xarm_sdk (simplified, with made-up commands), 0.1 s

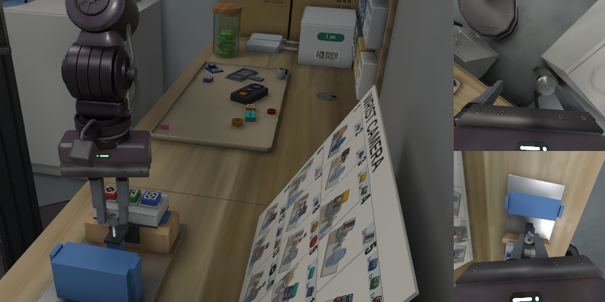R -13 -728 851, 1 0 -100, -91 42 0, 19. L 410 421 976, 0 0 -100, 0 100 0, 110. Base. Camera -146 -1283 1251, 43 77 -47, 88 -47 3
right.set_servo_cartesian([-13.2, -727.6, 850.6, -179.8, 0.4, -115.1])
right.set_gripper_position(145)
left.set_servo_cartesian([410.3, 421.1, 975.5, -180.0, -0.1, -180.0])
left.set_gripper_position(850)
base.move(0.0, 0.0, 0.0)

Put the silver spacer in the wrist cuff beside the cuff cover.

right.set_servo_cartesian([-13.4, -727.5, 843.7, -179.8, 0.3, -115.1])
right.set_gripper_position(84)
left.set_servo_cartesian([410.2, 421.0, 975.5, -180.0, -0.1, -180.0])
base.move(0.0, 0.1, 0.0)
